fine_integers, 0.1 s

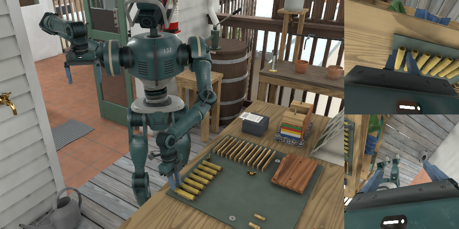R 351 -300 444, 0 0 -100, 0 -100 0, 110. L 583 54 49, 14 16 -98, -76 65 0, 27. Base. Camera 1578 -11 920, -88 5 -47, 7 100 -3
35065,-29973,44415,-31407,-5,-3,11000,58252,5362,4854,-12375,26677,1326,2723,0,0,0

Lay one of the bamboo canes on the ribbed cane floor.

35055,-29966,44421,-31408,-5,-4,11000,58206,5335,3023,-12362,26670,1308,2723,3,0,0
